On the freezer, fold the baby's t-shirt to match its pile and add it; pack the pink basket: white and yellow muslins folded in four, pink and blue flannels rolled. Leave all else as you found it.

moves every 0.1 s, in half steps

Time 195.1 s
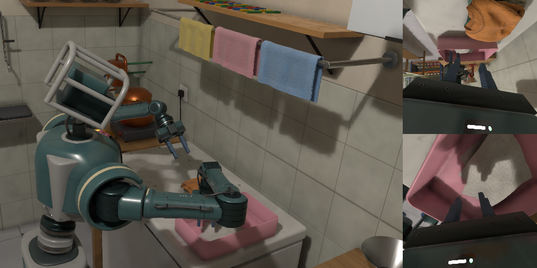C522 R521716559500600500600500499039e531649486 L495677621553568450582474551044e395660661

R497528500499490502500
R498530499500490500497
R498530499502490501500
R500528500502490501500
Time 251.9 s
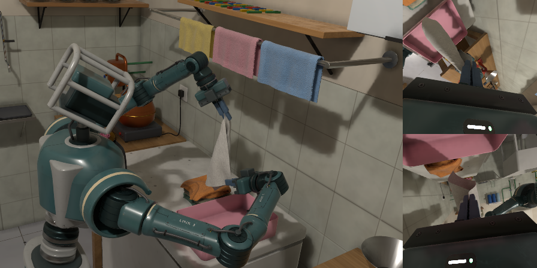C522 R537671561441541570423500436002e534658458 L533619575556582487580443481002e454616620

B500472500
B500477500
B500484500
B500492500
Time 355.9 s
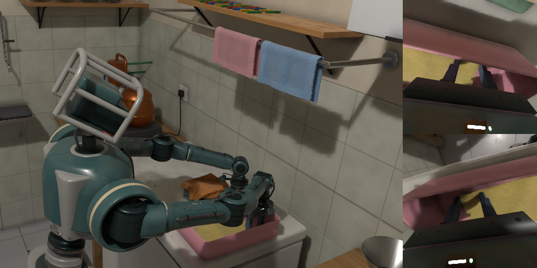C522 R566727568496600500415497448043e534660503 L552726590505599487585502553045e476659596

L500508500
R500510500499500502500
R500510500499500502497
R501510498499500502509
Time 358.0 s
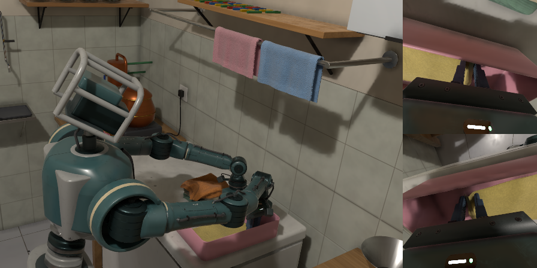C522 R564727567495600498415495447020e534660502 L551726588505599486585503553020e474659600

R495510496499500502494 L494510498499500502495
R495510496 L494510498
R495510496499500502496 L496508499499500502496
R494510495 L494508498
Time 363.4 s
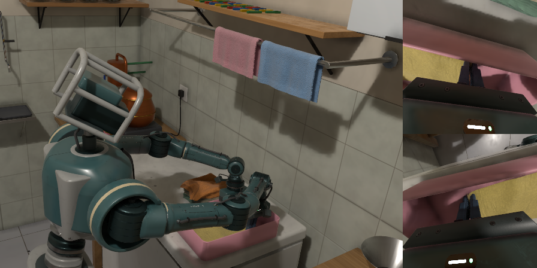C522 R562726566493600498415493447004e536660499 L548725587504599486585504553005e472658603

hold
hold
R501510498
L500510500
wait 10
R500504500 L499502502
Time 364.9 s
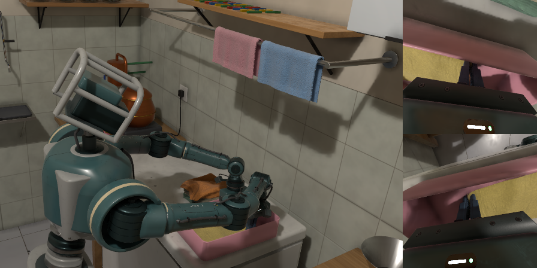C522 R562726566493600498415493447004e536660500 L548725587504599486585504553005e472659603

R498496499 L499494502
R497486497503500497500 L498484499501500498500
R494478495504500495500 L494476495503500497500
R492478494504500495500 L492478494503500497500
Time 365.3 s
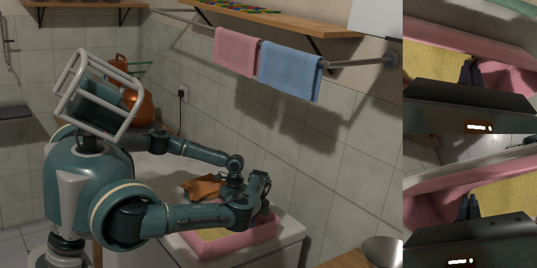C522 R561723565495600499415496447004e537659497 L547722586505599487585502553005e471657605

R491478495504500495500 L493480496503500497500
R493478496505500497500 L493478496503500497500
R493478496505500497500 L491478495504500495500
R491480495505500497500 L492478494
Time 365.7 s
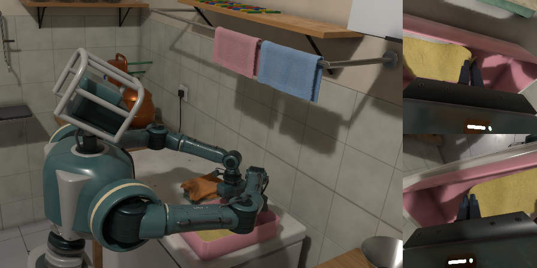C522 R559718564498600503415500447004e540656491 L545717585508599489585499553005e469654609

R491480495504498495500 L494480495501500496500
R491478495504500495500 L494478495501500496500
R493480496505500497500 L491480495503500497500
R497488497
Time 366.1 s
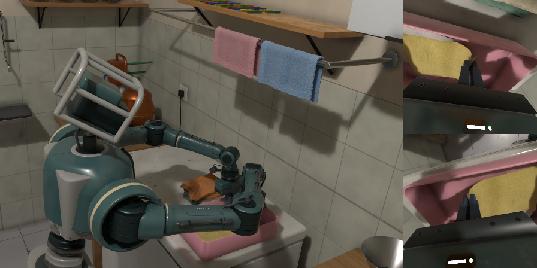C522 R557714563501600507415505447004e541654487 L544713584511599491585495553005e467651612

R498496499501500498500 L498498499
L500502500500500500500
hold
L498498499
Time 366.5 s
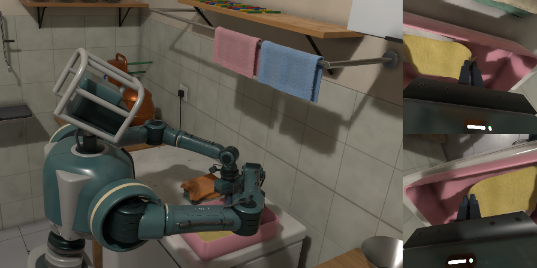C522 R557714563502600507415505447004e541654486 L544713584511599491585495553005e467651612

R494492495503500497500 L494490495503500497500
R486482491504500495500 L486482491505500494500
R482478488507500495500 L480482489505500494500e485480519
R482482488507498495500 L482484488505500494500e484478516
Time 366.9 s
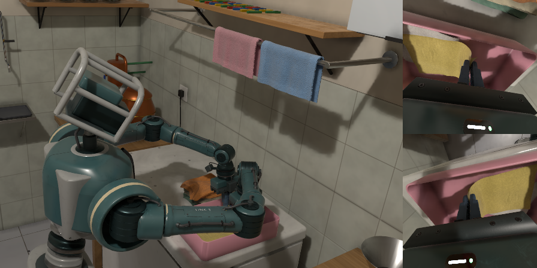C522 R554710561505599510415510448004e543653482 L541709582515599494584490553005e464648615

R483486486504498495500 L482486488505500494500
R482490488504500495500e505486475 L479490488504500495500
R479494488505500494500e504488480 L479494488504500495500
R479498485505500494500 L477498487505502494500
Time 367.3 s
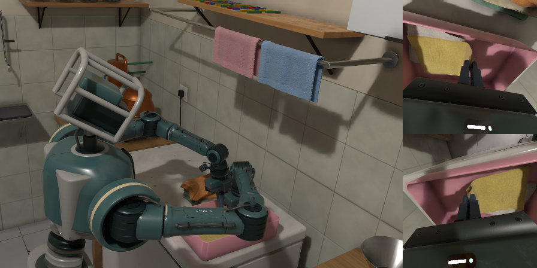C522 R550708559509599513416515448004e544651477 L537707579519598497584486552005e462645618

R479500485505500494500 L479498485505502494500
R476502485505500494500 L476500485504500493500
R476500485504500493500 L476498485504500493500
R477500484504500493500 L476498485505500494495
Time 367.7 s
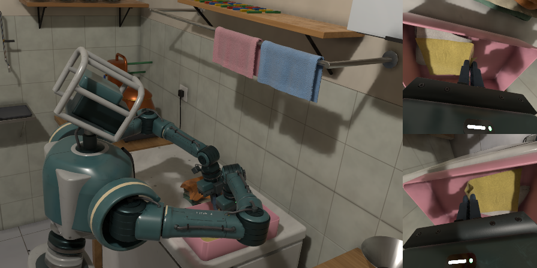C522 R545708555514597517417521449004e544651472 L532707576524597500583479551005e459643620

R479500485505500494500 L479500485505500494500
R479502485504500495500 L479502485505500494500
R479508485502500494500 L479506488505500494500
R480512486504500493500 L479510488505498494500
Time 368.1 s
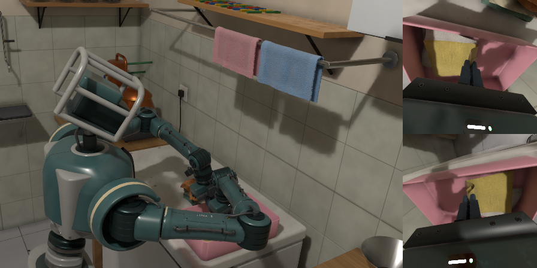C522 R540709552520596520418527449004e544651468 L526708573530595505582472550004e457642622

R480516486504500493500 L480516486505498494500
R480516486505498494500 L480516486505500494500
R480518489505498494500 L480516489505500494500
R482518488504500493500 L480518489505500494500
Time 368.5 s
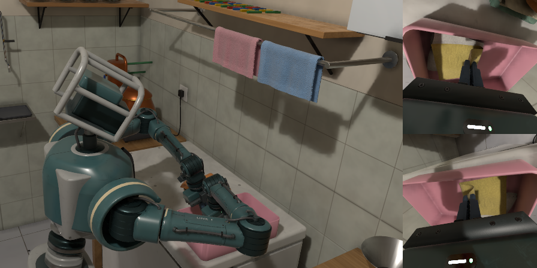C522 R536713549524594524420533450004e544653465 L522711570534594508580466550004e457643622

R483518489502500494500 L480518489504500495500
R483518489504500495500 L482516488504500495500e503502497
R483518489504500495500e499506494 L482516490504500495500e503502497
R485518487502500494500e500500497 L482516490504500495500e503506497
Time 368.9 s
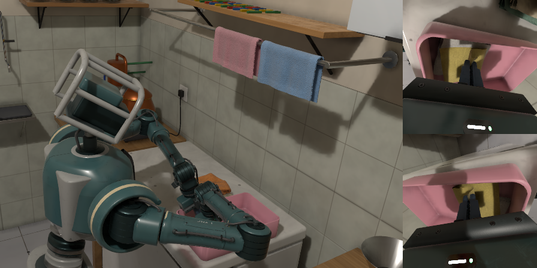C522 R532717547528592526421538451004e544656464 L518715567537592511579462549004e457645622

R485518490502500494500 L482520490502500494500
R485520490503500497500 L485522490502500494500
R492510494 L491510495
R498504496501500498500
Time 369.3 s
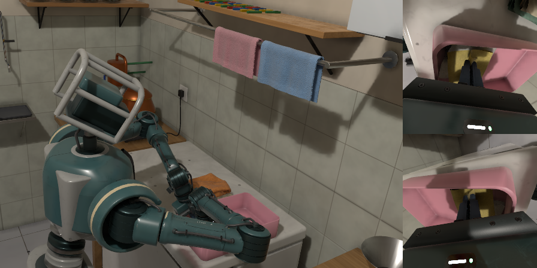C522 R530720545530591527422540452004e544657463 L515718565540591512578459548004e458647621

hold
hold
R505490504 L505490504
R508478506 L509478508
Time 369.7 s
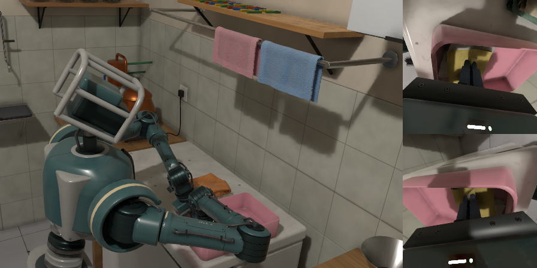C522 R530719545531591528422541452004e544657463 L516717566540591512578459548004e458646621

R511476506498500499500 L511476509
R511482506 L512482507503498500500
R512488507 L512488507
R512494507 L512494507
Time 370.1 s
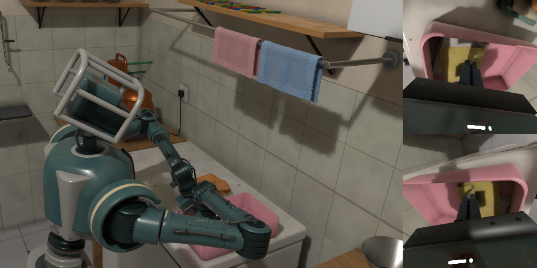C522 R532715547531591527423541452004e544655464 L518713567540591513577459548004e458644621

R511498509 L514498509
R511502509 L514502509
R511508506 L511510506
R507514504 L507514504
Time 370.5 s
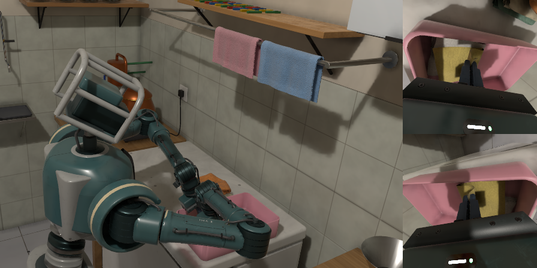C522 R535716548531591527422541452004e544655465 L521714569540591513577459548004e458644621

R502516501501500498500 L502516501501500498500
R496516499503500497500 L497516497503500497500
R491518495503500497500 L489516494502500494500
R488516493503500497500 L488516493
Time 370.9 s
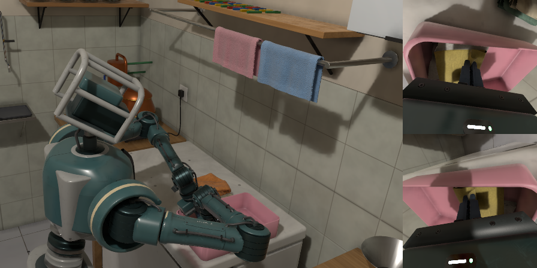C522 R534719548532590528423542452004e544657464 L520717569542590514576457548004e458647621

R491508495 L491510495
hold
L500500500
hold
R500500500
R500500500500500500518 L500500500501500498518
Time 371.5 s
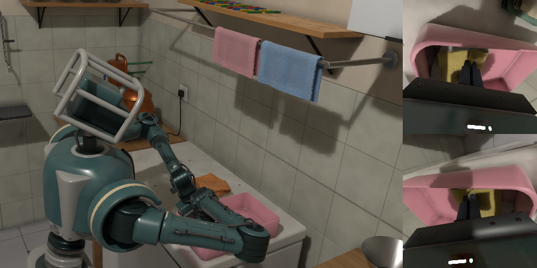C522 R533720547533590529423543453004e544658464 L519719568542589514576456548004e458648621

R498500499 L498500499
R495500496 L495500496
L495500496
R497500497 L497500497
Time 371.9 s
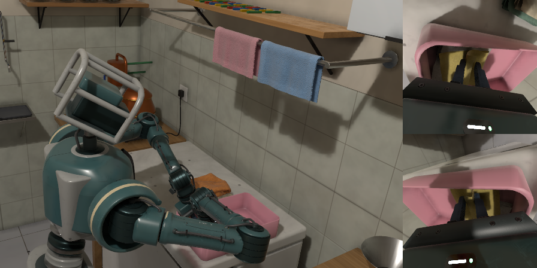C522 R532720547533590529423543453022e544658464 L519719567543589515576456548022e458648621

R497500497 L496500499
R497500497 L496498499
R493498496 L493498496499500502500
R488496493499500502500 L491496492497500503500e501488498
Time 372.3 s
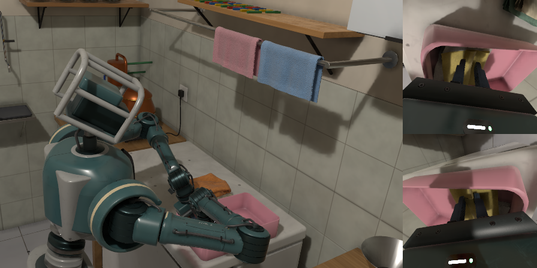C522 R531720546533590529423543453022e544658464 L517719567542589514576456548022e458648621

R486496491497500503500 L486496491498500506500e503492497
R486496491496500505500 L486496491498502506500e499494502
R486496491495498506500 L485496490495502506500
R485494490494498511500 L485494490492500509500
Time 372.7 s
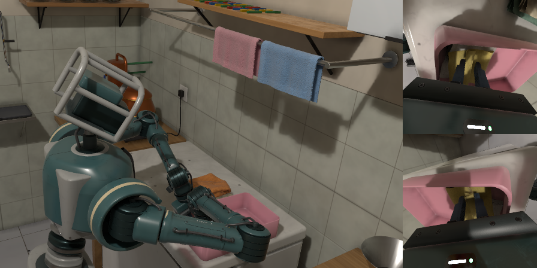C522 R529719545531591527422540452022e544657464 L515718565539591513578460548022e458646621

R485494490493500512500 L485494490493500512500
R486492491493500512500 L486492491493500512500
R488490493494500511500 L488490493493500512500
R489486494494502511500 L489486494493498512500
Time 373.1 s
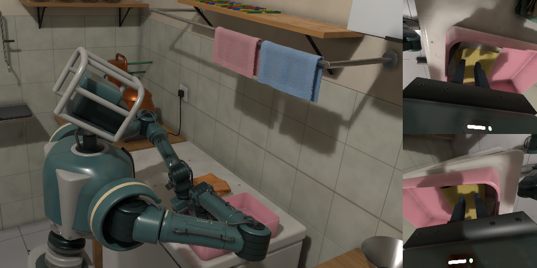C522 R525717542522595522419530449022e544656463 L511716563530595507581471550022e457645622

R489484494493500512500 L489484494494500511500
R491482495491500511503 L491482495494500511503
R495472496494500508500 L496470499495500509500
R500460500496500507500 L500458500496500507503
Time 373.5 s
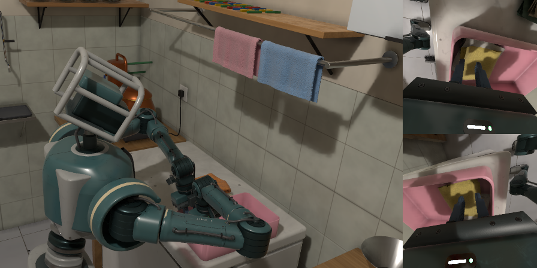C522 R523713542514598516417521448025e544653464 L510711562523597502583479552025e457643622

R502454501496500507500 L502454501498500506500
R503452503496500505505 L503454503496500505500
R502454501496500505500 L504456501496500505500
R502458501496500505500e500472503 L502458501498500506500e498490499
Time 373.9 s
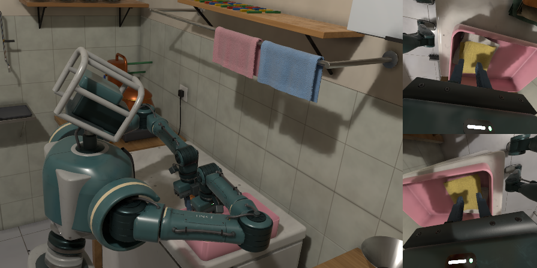C522 R524702542510599514416516448030e544648464 L510701562519598500584484552028e456639623

R502474501 L501474498e498484499
L500492500499500502503e498486499
hold
hold
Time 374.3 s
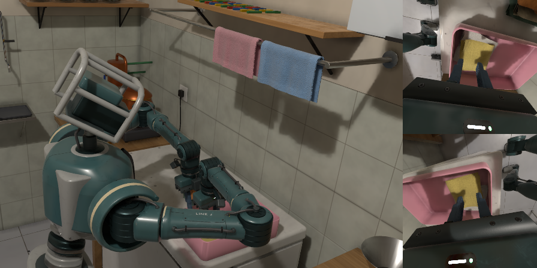C522 R524699542509599513416514447030e544646465 L510698562517598499584486552031e455636622

hold
hold
L500500500 B500502500
B500506500
B500511500
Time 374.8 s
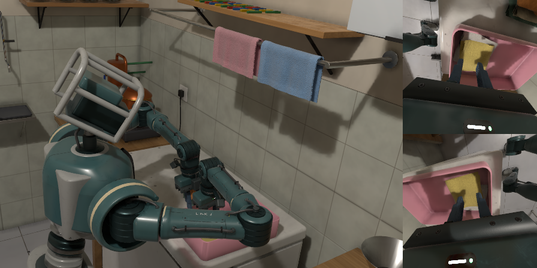C522 R524699542509599513416514447030e544646466 L510698563517598499584486552031e455636623

B500517500
B500523500
B500528500
B500531500
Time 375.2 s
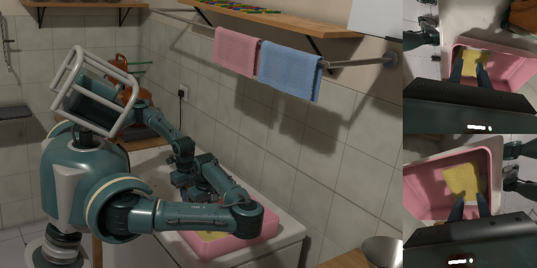C522 R518699551509599513416514447030e539646474 L505698571517598499584486552031e450636631

B500533500
B500535500
B500535500
B500534500
